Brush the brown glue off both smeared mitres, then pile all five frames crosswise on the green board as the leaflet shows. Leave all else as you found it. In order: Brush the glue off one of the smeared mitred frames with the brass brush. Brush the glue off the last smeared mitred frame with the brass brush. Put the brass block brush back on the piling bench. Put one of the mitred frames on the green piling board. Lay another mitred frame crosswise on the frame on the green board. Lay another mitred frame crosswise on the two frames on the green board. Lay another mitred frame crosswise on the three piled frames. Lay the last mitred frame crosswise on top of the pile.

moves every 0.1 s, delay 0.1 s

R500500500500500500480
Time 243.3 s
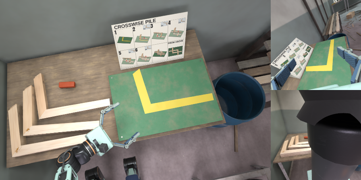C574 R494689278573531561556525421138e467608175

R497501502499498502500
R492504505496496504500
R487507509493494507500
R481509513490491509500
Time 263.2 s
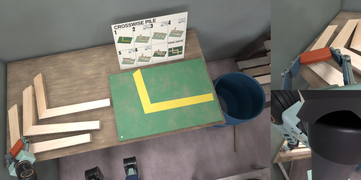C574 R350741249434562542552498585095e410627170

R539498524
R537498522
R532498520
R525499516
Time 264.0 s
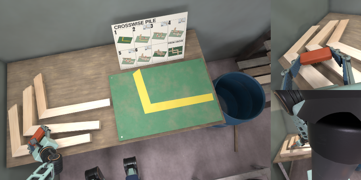C574 R371740262434562542552498585095e414624183

hold
R500500501
R502500507500504500500
R504500513500508500500
R506500519500512501500
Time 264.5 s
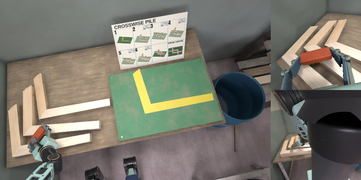C574 R372740265437562546557498582095e413624183

R508500525500515501500
R509500529500517500500
R509499531500518500500
R510499533500519500500
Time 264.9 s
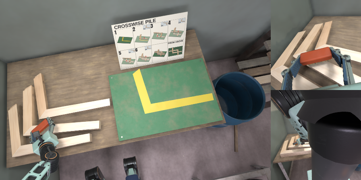C574 R376740277449562560576499565095e410627182

R511499535501519500500
R511500536501518500500
R511500539501518500500
R513499543501518500500
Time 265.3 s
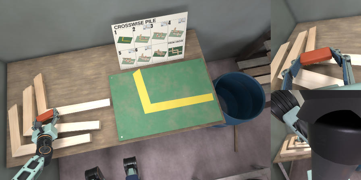C574 R381740293468562572591499542095e403633183

R514499546501517500500
R515499550501516501500
R514500551501514501500
R514500549501510500500
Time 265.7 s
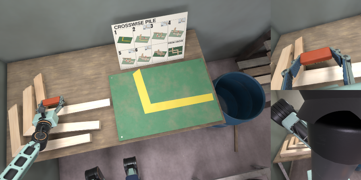C574 R387740317487561578599500517095e398640193

R513500546500507500500
R511503541500505500500
R510507536501504500500
R508516527501503500500
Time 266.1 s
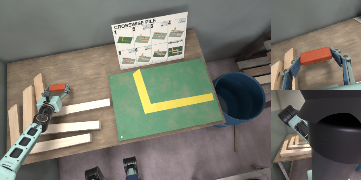C574 R392741333493561579600500510095e399646207

R507525521501503500500
R505532515501503500500
R503533509500502500500
R502528505
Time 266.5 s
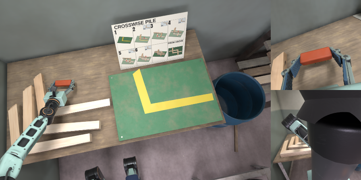C574 R394754340496560580600500505095e394659215

R502522502
R501516500
R500511500
R500506500
